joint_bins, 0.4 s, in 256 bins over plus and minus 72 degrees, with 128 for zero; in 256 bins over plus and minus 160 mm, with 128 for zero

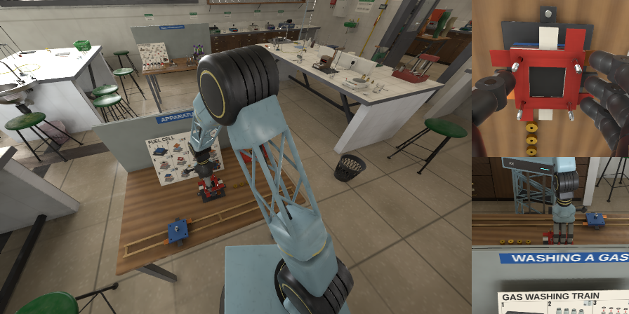R joints -37 34 -2 113 2 32 16, 552 349 881, 1 1 -100, 95 30 1, 78, tips 0 -52 176, 30 50 178, 0 50 178, -30 49 178. Torso joints 492. Camera 20 201 1643, 69 -2 -73, -3 -100 0

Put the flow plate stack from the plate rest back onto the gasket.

128 121 128 127 127 136 129 132 128 128 128 128 128 128 128 128 128 128 128 128 128
